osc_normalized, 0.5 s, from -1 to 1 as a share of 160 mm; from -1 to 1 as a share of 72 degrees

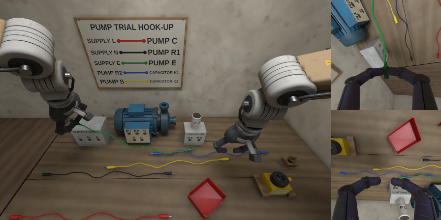R 399 -220 955, 15 0 -99, 0 100 0, 19, tips 0 -18 130, 0 18 130. L 463 306 1029, 31 24 -92, -91 36 -21, 4, tips 0 11 129, 0 -10 130. Base. Head 0 40. Camera 103 0 1393, 76 0 -65, 0 -100 0

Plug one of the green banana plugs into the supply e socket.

[0.000, 0.000, 0.000, 0.000, 0.000, 0.000, 0.69, 0.000, 0.000, 0.000, 0.000, 0.000, 0.000, 0.011, -0.027, 0.605, 0.020, -0.127, -0.227, 1.00, 0.000, 0.038, 0.026, 0.000, -0.056, 0.050, 0.000, 0.000, 0.000, 0.000, 0.000]
